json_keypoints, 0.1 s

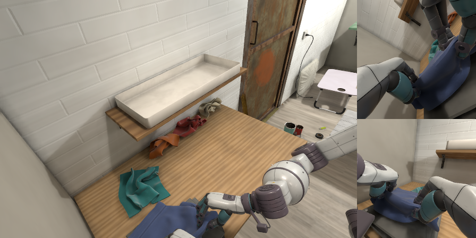R 885 211 102, 50 33 -80, 85 -38 37, 3, tips 20 43 154, 30 66 155, 6 66 154. L 978 339 103, 52 20 -83, -79 50 -37, 2, tips 21 -50 151, 31 -72 153, 6 -73 154. Base. Camera 825 540 844, 23 -76 -61, -97 -20 -11
{"right": {"points": [824.8, 172.0, 198.5, 875.3, 215.6, 98.1, 894.5, 206.9, 106.6], "thumb": [20.5, 42.8, 153.5], "index": [29.6, 65.6, 155.3], "middle": [6.2, 66.3, 154.2]}, "left": {"points": [915.8, 314.8, 202.4, 969.5, 344.4, 98.7, 986.7, 333.5, 106.8], "thumb": [21.4, -50.3, 150.7], "index": [30.6, -72.4, 153.3], "middle": [6.0, -72.8, 153.7]}, "base": [0.0, 0.0, 0.000]}

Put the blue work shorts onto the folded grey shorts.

{"right": {"points": [817.7, 182.5, 188.3, 864.6, 222.6, 84.9, 881.8, 214.8, 91.7], "thumb": [25.6, 78.5, 138.3], "index": [29.0, 41.1, 144.3], "middle": [6.9, 55.4, 148.8]}, "left": {"points": [909.7, 328.9, 192.5, 959.2, 354.0, 85.6, 975.0, 343.8, 92.4], "thumb": [25.7, -75.0, 139.7], "index": [29.3, -53.9, 145.6], "middle": [6.5, -63.5, 149.2]}}
